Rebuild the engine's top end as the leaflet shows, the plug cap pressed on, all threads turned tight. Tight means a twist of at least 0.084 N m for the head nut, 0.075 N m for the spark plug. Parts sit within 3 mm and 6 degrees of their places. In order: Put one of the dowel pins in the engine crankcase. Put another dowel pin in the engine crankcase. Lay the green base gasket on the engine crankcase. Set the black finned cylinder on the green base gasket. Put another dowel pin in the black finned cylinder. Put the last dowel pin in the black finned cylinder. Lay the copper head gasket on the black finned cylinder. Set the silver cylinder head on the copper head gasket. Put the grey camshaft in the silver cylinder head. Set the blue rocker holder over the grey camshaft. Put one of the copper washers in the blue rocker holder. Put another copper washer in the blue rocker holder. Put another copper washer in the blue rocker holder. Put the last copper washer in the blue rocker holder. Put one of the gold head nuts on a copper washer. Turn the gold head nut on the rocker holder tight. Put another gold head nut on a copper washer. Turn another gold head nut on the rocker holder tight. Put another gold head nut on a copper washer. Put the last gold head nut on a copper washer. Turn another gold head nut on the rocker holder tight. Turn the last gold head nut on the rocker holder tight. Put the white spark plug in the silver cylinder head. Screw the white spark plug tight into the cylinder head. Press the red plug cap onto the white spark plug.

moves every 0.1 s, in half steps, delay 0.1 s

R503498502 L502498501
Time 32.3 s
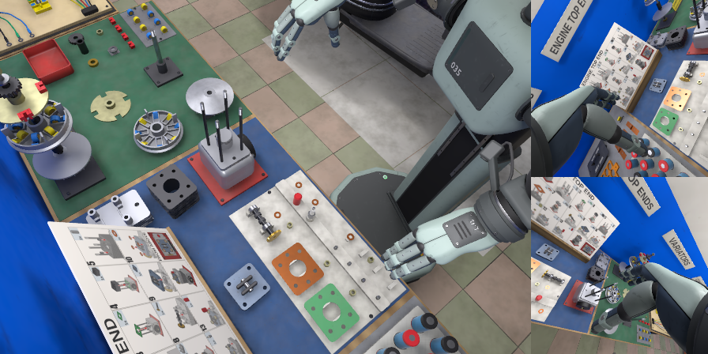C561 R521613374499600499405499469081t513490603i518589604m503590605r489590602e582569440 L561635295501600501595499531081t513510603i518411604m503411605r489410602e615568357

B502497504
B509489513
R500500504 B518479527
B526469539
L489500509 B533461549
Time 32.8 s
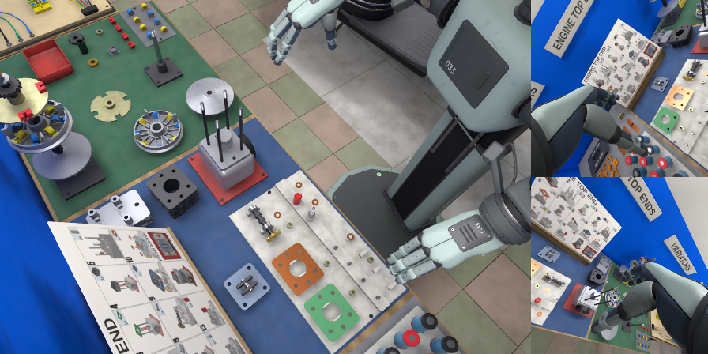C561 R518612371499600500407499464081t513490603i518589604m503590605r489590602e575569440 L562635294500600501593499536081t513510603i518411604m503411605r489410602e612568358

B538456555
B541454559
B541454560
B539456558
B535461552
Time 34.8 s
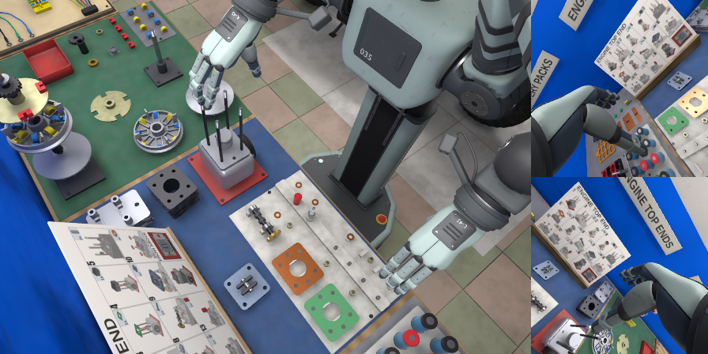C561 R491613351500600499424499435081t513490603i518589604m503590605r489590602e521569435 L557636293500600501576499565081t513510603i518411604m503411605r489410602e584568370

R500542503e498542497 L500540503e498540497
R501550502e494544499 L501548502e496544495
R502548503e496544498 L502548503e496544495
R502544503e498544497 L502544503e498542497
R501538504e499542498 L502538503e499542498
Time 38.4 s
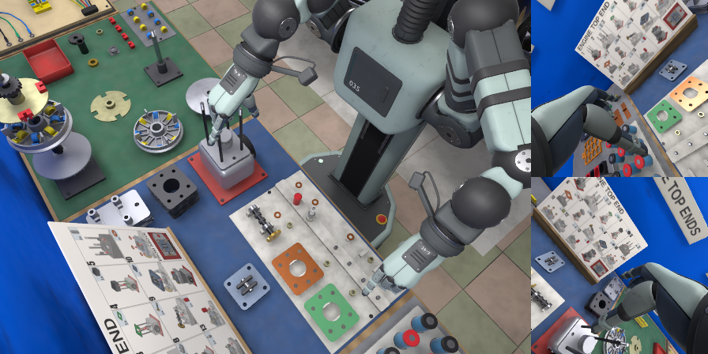C561 R491639351500600499424499435060t513490603i513588604m506536562r492534556e521594435 L557661293500600501576499565060t513510603i513412604m506463563r492466555e584593370

R549562479490494490500t500510496i500490494 L516570508515502514500t500490497i500510495
R558574475489492488500t500510494i500490490 L520584510520504517500t500490493i500510490
R561580472489492488500t500507494i500491488 L523592511520504517500t500493494i500509488
R564580473488492487500i501491492 L523594511520502517500i501509491
R564580473488492487500i501491496 L522592513522502516500i501509496
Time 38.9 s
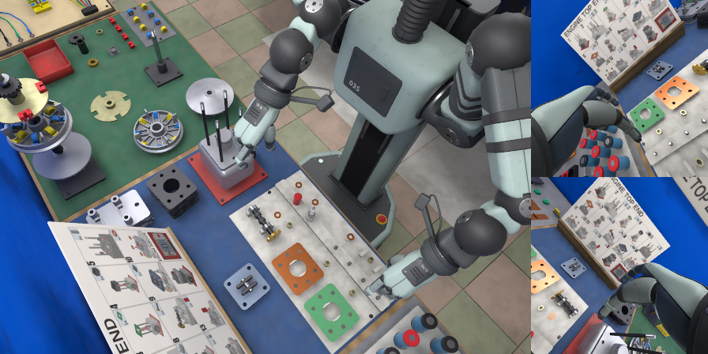C561 R504656345509599491428500431033t516509603i513571595m506536562r491534555e514598434 L561680295488598516578499563033t517491603i513428596m506463563r492466555e588595354

R563580474488492487500t499495490i501490499 L522592513522504516500t499505491i501510499
R563580474488494487500t499499488i501490500 L521592512520504517500t499501488i501510500
R563580474488494487500t500505491i500495500 L520588510519502516500t500495491i501505500e533568404
R563580474489492488500t500508494i500495500 L517570510515502514500t500491494i500505500e526562424
R561580475489492488500t501510497 L512548509512502509500t501490497i500503500
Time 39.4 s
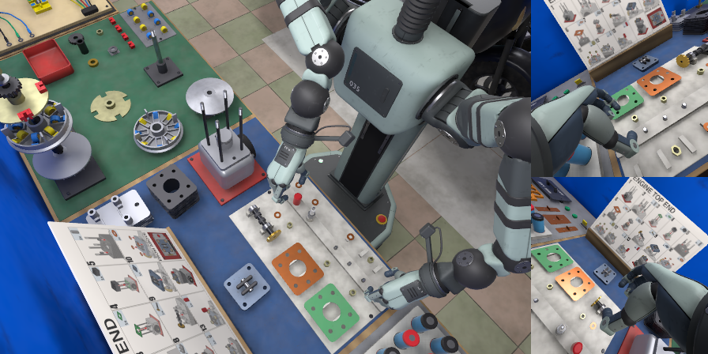C561 R521678336522596481432501426027t513507593i514558592m506536562r491534555e508606424 L566705299474590535580499561027t513493594i514442592m506463563r492466555e598608328

R561580475488492487500t501510499e487554445 L506524508506500505500t501490499
R561580475488492487500t501511500 L502506506501500502500t501490500
R561578475488492487500t500500499i501497499 Lt500498500i501503499m500500499
R559574476487494489500t500504498i501492496m500500498r500500498 Lt500496498i501508497m500500497r500500498
R550562480490494490500t500499500i500501500m499500500r501500500 Lt500501499i500499500m499500500r500500501
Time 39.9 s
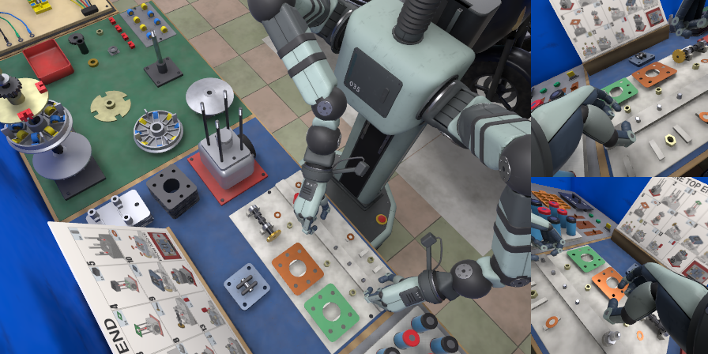C561 R538699328534590474438501421012t514521591i515554591m506536562r491534555e507619410 L567712300470586540580500560012t514479591i515445592m506463563r492466555e601614321

R537546486492496493500t501502500r500500501 Lt501497500i500497501r500500501
R518524494495498496500t501503501r500500501 Li499496501m500500501r500500501
Rt501504499i501496499m500500499r500500499
Rt500501500i500500501m500501500r500500501 Lt500499500
Rt500501500i500501500r500500501
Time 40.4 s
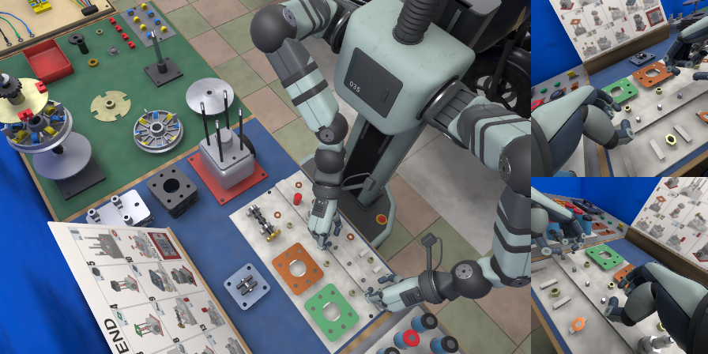C561 R546710324540587470441499419009t514524590i515554591m505536562r492534555e508628402 L567712300470587540580500560010t515476591i515445591m505463562r492466556e601614321

Rt500500501m500500501r500500501
hold
R500496503 L501498504
hold
hold
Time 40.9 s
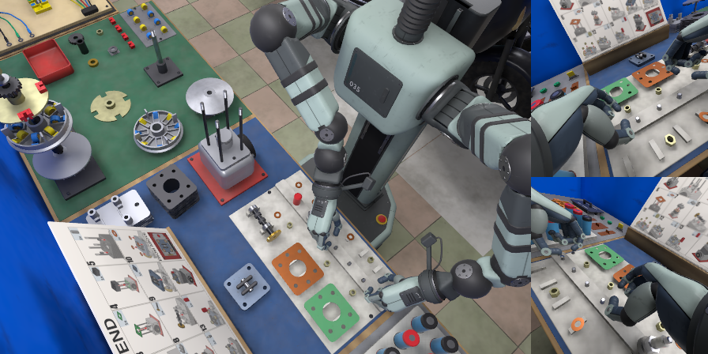C561 R546710324540587470441499419009t514524591i515555591m505536562r492534556e508628403 L567712300470586540580500560009t515476591i515445591m505463562r492466556e601614321

R502502503 L498500504
R507516500 L493512510
R514530495 L487526517
R516532491 L486532518
R514528492 L487528517
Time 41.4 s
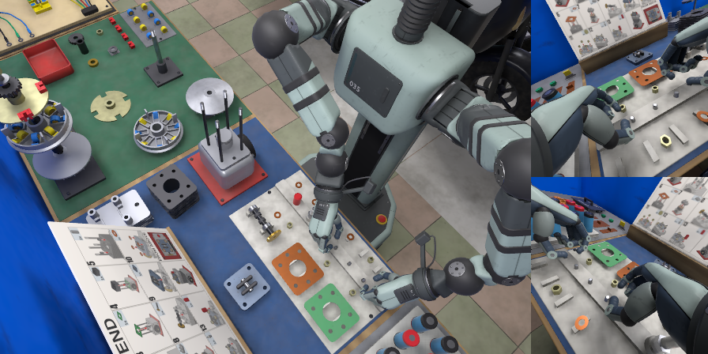C561 R548714323540587470441499419009t514524591i515555591m505536562r492534556e509630401 L566716302470587540580500560009t515476591i515445591m505463562r492466556e600616320

R511522495 L492524516
R510518497 L493518515
R506510498 L497510510
hold
hold
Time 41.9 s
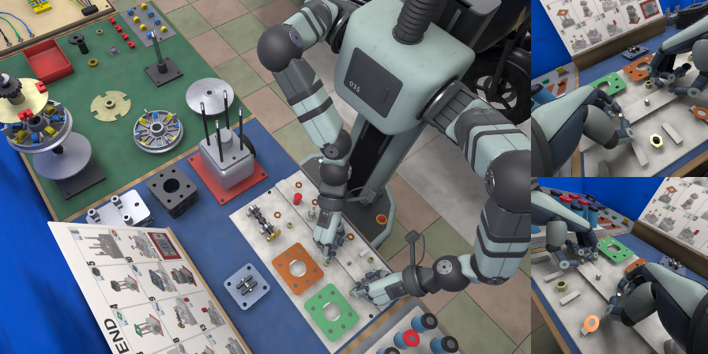C561 R550719321540587470441499419009t514524591i515555591m505536562r492534556e512634397 L564721305470586540580500560009t515476591i515445591m505463562r492466556e598620317

hold
Rt500504500i500497501 Lt500497500i500503500
Rt500505500i500496501 Lt500496500i501505500
Ri500495500 Lt500496500
Ri500494500 Li501505500
Ri501494500 Lt500498500i500505500
Rt500501500i501495500 Li500505500
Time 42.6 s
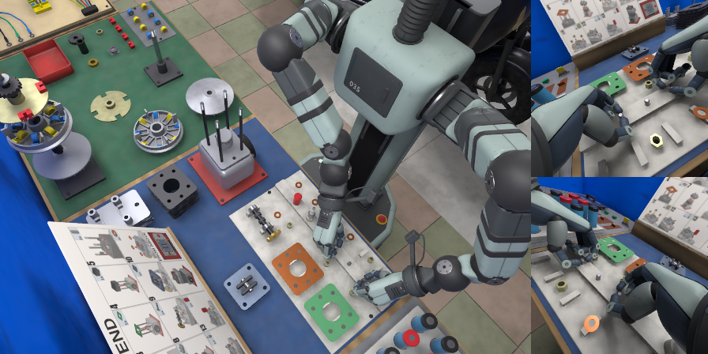C561 R550719321540587470441499419002t515529591i515550592m505536562r492534556e512635397 L564721305470587540580500560003t515472591i516450591m505463562r492466556e598620317

Rt500503500i501494499 Lt499497500i500505500
Rt500504500 Lt500500499i500501499
Rt500505499 Lt500498498i500502498m500500498r500500498
Rt500501499i500499499 Lm500500497
Rt500501498i500498499m500500498r500500498 Lt501496499i501504499r500500497
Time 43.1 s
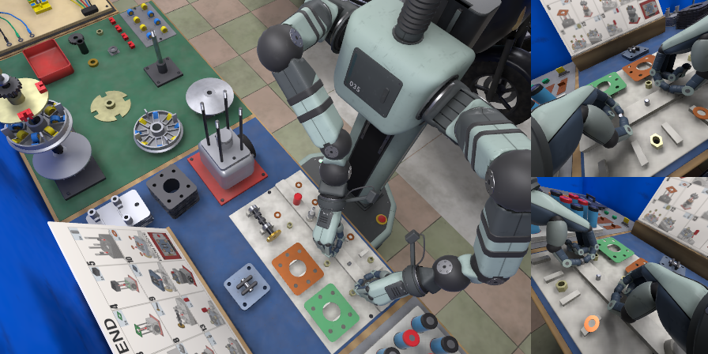C561 R550719321540587470441499419000t515532591i516543592m505536562r492534556e512635397 L564721305470587540580500560001t515472590i516454591m506463562r492466555e598620317

Lm500500497
R500496503t500502499i500497499m500500497r500500497 L500496503r500500498
R500492503 L500492503t500497499m500500497r500500498
R500490503t500503499m500500498r500500498 L501490502i500503498
Rr500501498
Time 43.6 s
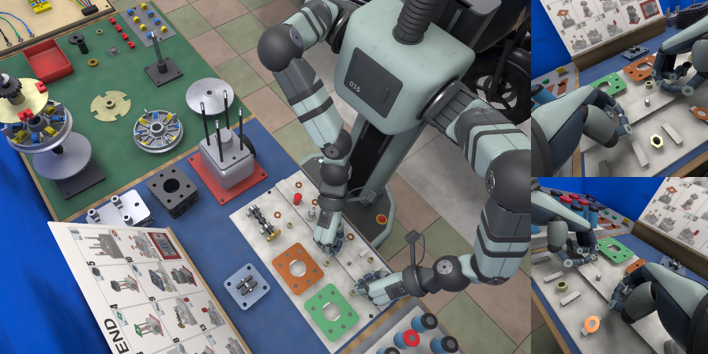C561 R550718321540587470441499419000t515532590i516542591m505536559r492534553e512634397 L564720304470587540580500560000t515471590i516454592m506463557r492466552e598619318

Rm500501499 L500496503r500499499
hold
hold
R501498504m500500499
Rt501503499r500500499
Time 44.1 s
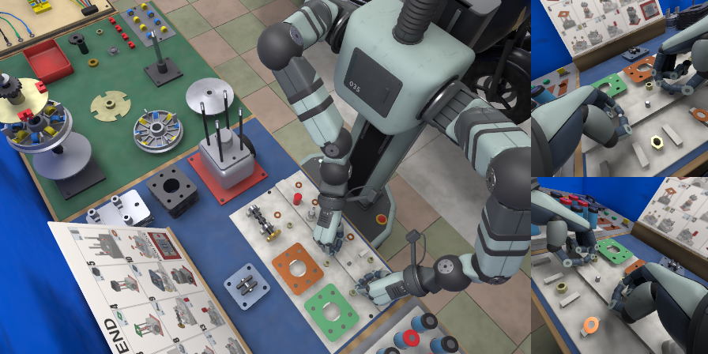C561 R550718321540587470441499419000t514532590i516542591m505537558r492535551e512634397 L564720304470587540580500560000t515471590i516454592m506463556r492465550e598619318

R498486504t500502499i500499499r500500499
R495468506t500498500i499505500m500500502r500499502
R487458512t500493501i499511500m500500504r500499504
R478460521t500492501i498512501m500500504r500499505
R480472520i499509500m500499503
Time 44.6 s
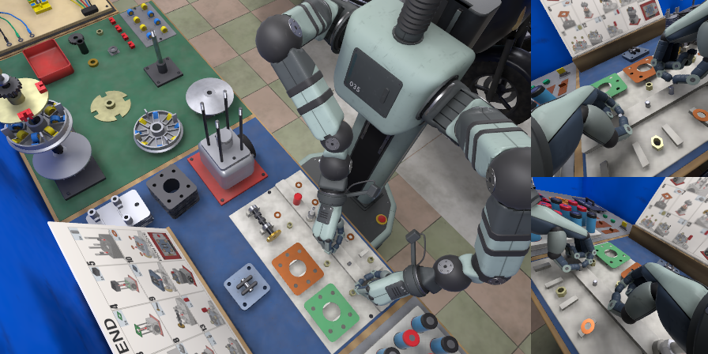C561 R549713322540587470441499419000t514530590i516546591m505537559r492534553e510630400 L564720304470586540580500560000t515471590i516454592m506463556r492465550e598619318

R488486511t500497500m500500502
Ri500501500
hold
R501500502
hold
